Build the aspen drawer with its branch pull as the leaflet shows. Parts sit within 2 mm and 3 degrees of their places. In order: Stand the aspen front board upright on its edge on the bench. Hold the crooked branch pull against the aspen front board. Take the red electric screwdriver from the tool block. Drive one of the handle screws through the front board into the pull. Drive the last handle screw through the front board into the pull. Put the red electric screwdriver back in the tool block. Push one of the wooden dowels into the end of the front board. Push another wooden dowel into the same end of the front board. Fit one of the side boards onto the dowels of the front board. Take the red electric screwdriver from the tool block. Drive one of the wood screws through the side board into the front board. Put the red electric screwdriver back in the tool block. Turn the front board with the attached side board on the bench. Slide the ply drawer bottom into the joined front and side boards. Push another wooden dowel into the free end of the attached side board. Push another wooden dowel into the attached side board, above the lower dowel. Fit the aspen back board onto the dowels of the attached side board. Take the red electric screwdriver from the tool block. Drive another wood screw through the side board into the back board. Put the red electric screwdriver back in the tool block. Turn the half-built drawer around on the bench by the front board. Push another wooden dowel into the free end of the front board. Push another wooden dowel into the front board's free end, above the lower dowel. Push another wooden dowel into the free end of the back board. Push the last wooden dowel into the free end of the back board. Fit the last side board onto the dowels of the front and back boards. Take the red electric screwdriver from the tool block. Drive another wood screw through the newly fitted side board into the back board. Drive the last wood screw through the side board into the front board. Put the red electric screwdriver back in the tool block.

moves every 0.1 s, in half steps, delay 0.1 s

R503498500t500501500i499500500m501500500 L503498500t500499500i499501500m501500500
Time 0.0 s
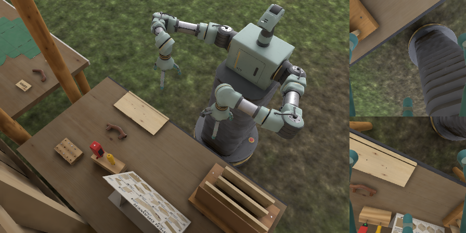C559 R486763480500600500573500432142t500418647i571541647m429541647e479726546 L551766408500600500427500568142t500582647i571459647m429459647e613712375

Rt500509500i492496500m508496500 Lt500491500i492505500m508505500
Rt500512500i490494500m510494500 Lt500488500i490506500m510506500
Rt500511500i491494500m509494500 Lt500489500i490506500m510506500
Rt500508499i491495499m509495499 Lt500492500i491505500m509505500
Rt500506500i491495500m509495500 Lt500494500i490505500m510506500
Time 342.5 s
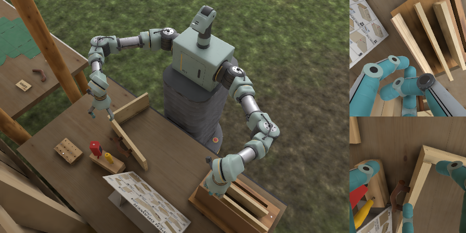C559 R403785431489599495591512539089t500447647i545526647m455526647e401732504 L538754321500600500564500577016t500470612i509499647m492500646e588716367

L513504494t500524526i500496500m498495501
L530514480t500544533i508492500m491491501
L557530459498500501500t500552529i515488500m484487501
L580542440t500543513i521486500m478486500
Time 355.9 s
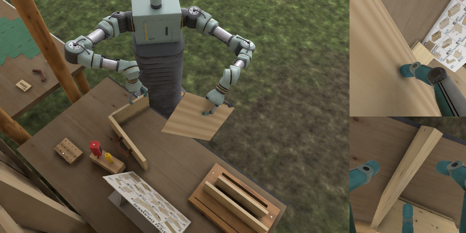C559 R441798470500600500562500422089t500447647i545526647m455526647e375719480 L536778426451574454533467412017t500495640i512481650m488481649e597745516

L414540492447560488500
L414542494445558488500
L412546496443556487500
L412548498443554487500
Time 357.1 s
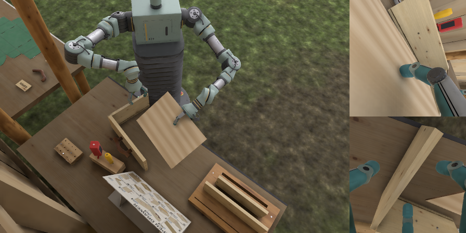C559 R441798470500600500562500422089t500447647i545526647m455526647e375719480 L498799423425545452467411469018t500495640i512481650m488481649e583772510

hold
hold
hold
hold
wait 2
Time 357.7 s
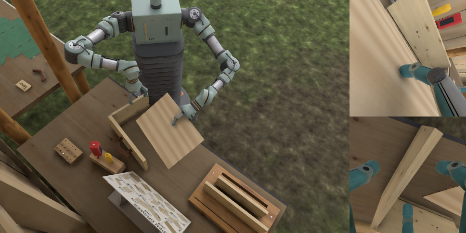C559 R441798470500600500562500422089t500447647i545526647m455526647e375719480 L497800423424544452466410472018t500495639i512481649m488481649e582774510

R498500502 L502496504
hold
hold
R500498504
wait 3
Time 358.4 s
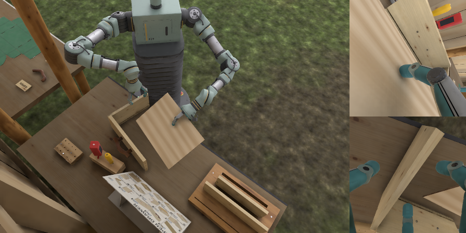C559 R441799470500600500562500422089t500447647i545526647m455526647e375719480 L497800424424544452466410472019t500494640i512480650m488480649e582775511

R502510500
R504526498
R504556498500500498500
R504580500
R502600502e506586487
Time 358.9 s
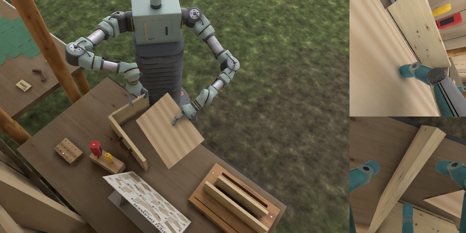C559 R441803470500600500562500422089t500447647i545526647m455526647e375721479 L497800424424544452466410472018t500494639i512480649m488480649e582775511

R502608502
R500600504
R500586504
R497564506
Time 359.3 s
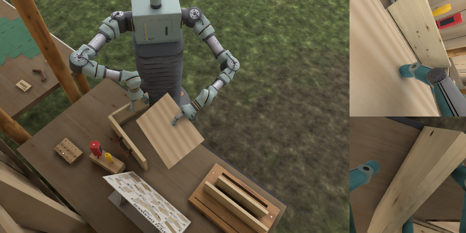C559 R442819470500600500562500422089t500447647i545526647m455526647e376733477 L497800424424544452466410472018t500494639i512480649m488480649e582774511

R497544506
R497528506
R497518506
hold
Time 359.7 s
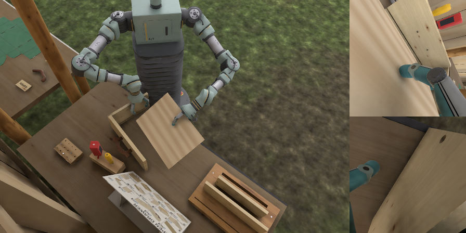C559 R441826470500600500562500422089t500447647i545526647m455526647e377740477 L497800424424544452466410472019t500494640i512480650m488480649e582774511

hold
hold
hold
Rt500511500i492495500m508495500
Rt500532500i479488501m520488501
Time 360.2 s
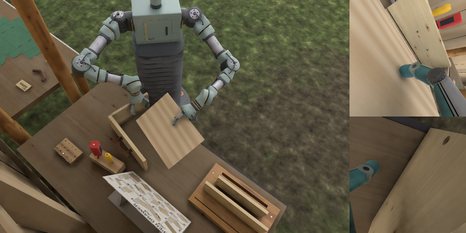C559 R441827471500600500562500422089t500448647i545526647m455526647e377741477 L497800424424544452466410472018t500494639i512480649m488480649e582774511

Ri481489502m518490502
Rt500535494i482489501m518490502
Rt500535487i481489498m518490499
Rt500532486i481488497m518489498
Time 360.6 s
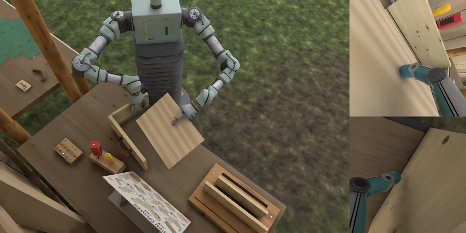C559 R441827470500600500562500422035t500485645i526516649m474516649e377741477 L497800424424544452466410472019t500494639i512480649m488480649e582774511

Rt500532481i481486495m518486496
Rt500532479i485482494m516483495
Rt500533477i489482495m511482495
Rt500532477i493481496m507482496
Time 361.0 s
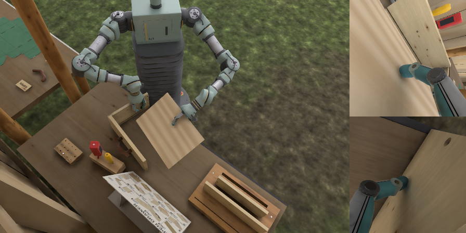C559 R441827471500600501562501422020t500493644i516518650m484518650e377741477 L497800424424544452466410472018t500494639i512480649m488480649e582774511

Ri495481496m505481496
hold
hold
R498496500498500496500
R496490498501500494500
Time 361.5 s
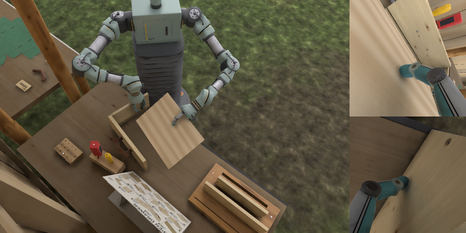C559 R441827471500600501562501422021t500494645i516519651m484518651e377741477 L497800424424544452466410472018t500494639i512480649m488480649e582774511

R494480497503500490500
R491468493508500485500
R485456490512500479500
R481448488515500474500
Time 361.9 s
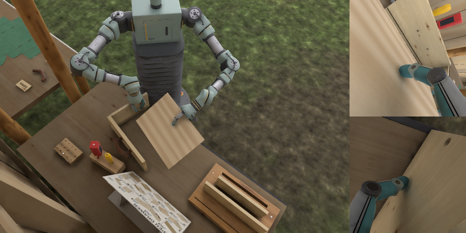C559 R441825470503600504562501422021t500494645i516519651m484519651e375740478 L497800424424544452466410472019t500494639i512480650m488480649e582774511

R478442485517500472500
R474440483520500470500
R472440481520500470500
R472442481520500470500
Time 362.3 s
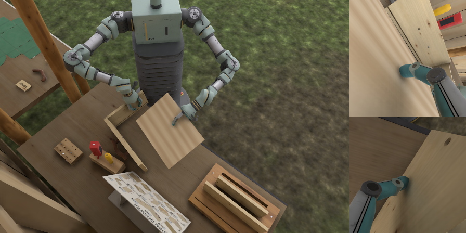C559 R438817468516598515562501422021t500494645i516519651m484519651e366738483 L497800424424544452466410472018t500494639i512480649m488480649e582774511

R474450481517500472500
R476456483515500476500
R481468488510500481500
R487476492508500487500
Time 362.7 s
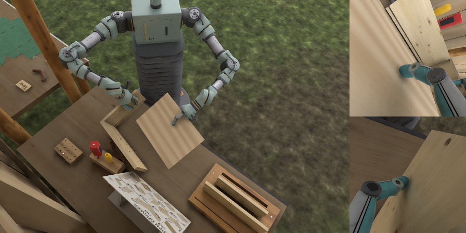C559 R434810465529593524563501422021t500494645i516519651m484519651e360737488 L497800424424544452466410472019t500494639i512480649m488480649e582774511

R492486497
hold
hold
R500496502
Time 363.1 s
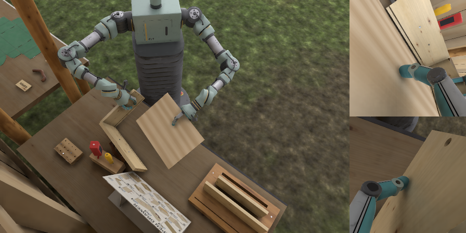C559 R433808464532591527563501422021t500494645i516519651m484519651e359737489 L497800424424544452466410472019t500494639i512480650m488480649e582774511

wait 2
L487500505498500502500
L473508505
L449520508495500505500
L428530510495500507500
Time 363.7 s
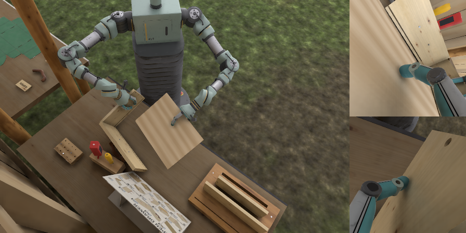C559 R433807464532591527563501422021t500494645i516519651m484519651e359737489 L495801424424543452466410473018t500494639i512480649m488480649e581775510

L416536512493502507500
L412536512493502507500
L420532511
L431526508495500505500
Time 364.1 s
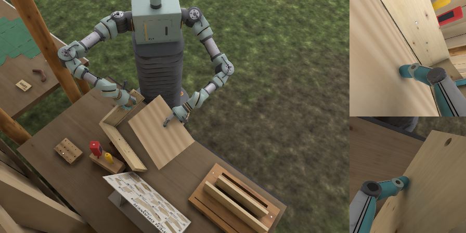C559 R433808464532591527563501422021t500494645i516519651m484519651e359737489 L483807425422539451469408476019t500494639i512480650m488480649e575781509

L441522505
L451518504
L461514504
L471510505
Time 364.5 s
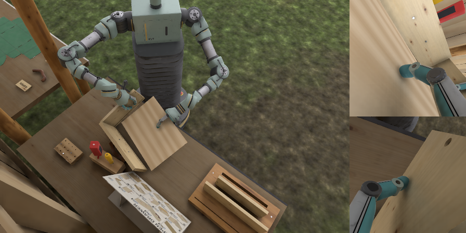C559 R433808464532591527563501422021t500494645i516519651m484519651e359737489 L474811425421537451471407477018t500494639i512480649m488480649e568785507

L481504506
hold
hold
L500496504
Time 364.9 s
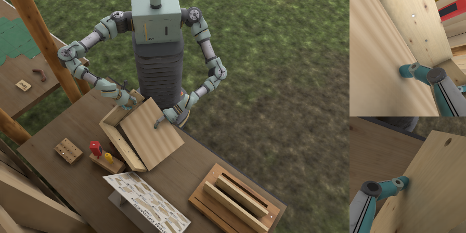C559 R433808464532591527563501422021t500494645i516519651m484519651e359737489 L471812425421537450471407477019t500494639i512480649m488480649e565787507

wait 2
L498498502500500500500
L496500500
L492502497
L490502497
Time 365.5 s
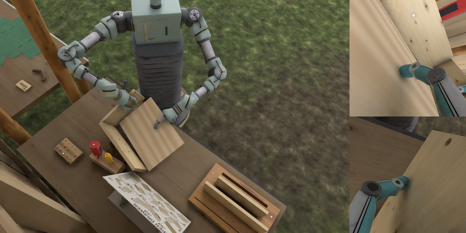C559 R433808464532591527563501422021t500494645i516519651m484519651e359737489 L470812425421537451471407477018t500494639i512480649m488480649e565787506

L488502497
L490502497
L494502497
hold
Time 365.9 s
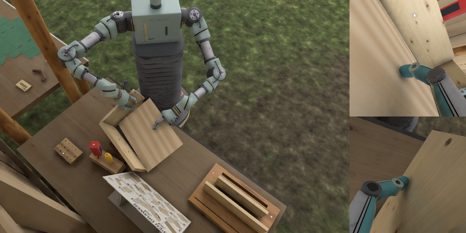C559 R433808464532591527563501422021t500494645i516519651m484519651e359737489 L469814424421537451471407477019t500494639i512480649m488480649e563787506

L500498502502500502500
L500498504
hold
L500498504
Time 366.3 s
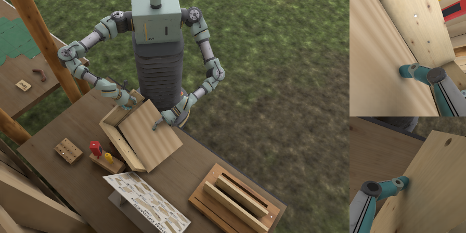C559 R433808464532591527563501422021t500494645i516519651m484519651e359737489 L469814423422538451471407476019t500494639i512480650m488480649e562787505

L502498504
hold
L502498504
L502498504500498500500
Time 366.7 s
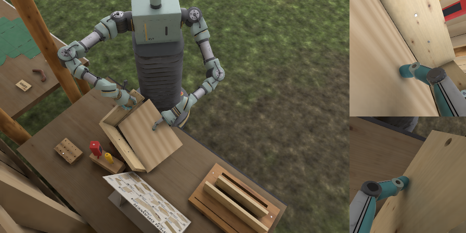C559 R433808464532591527563501422021t500494645i516519651m484519651e359737489 L468815423421537451471407476018t500494639i512480649m488480649e562787505

L497500506
L491500507498496498500
L487502507496494498500
L483502508496492498500
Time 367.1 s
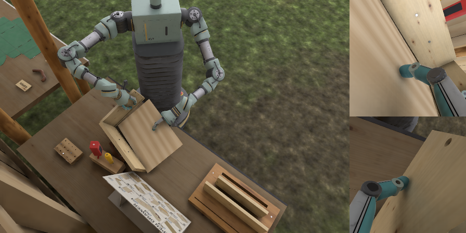C559 R433808464533591527563501422021t500494645i516519651m484519651e359737489 L468815423422538450471407476019t500494639i512480649m488480649e561788506

L483502508496492498500
L483502508498492498500e484514500
L483502506498492498500
L483502506498492498500
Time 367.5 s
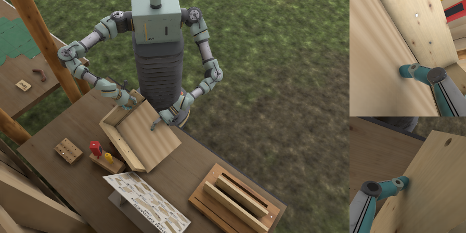C559 R433808464533591527563501422021t500494645i516519651m484519651e359737489 L466816424424537447471407477019t500494639i512480649m488480649e559790507

L483500510
L484498512
L488496517
L488496519
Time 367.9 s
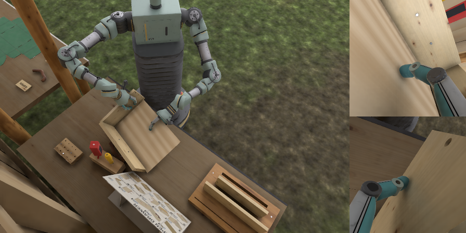C559 R433808464532591527563501422021t500494645i516519651m484519651e358737489 L463817425426538444471407476018t500495639i512481649m488481649e557793507

L488494517
L490494513
L493494509
L493492507
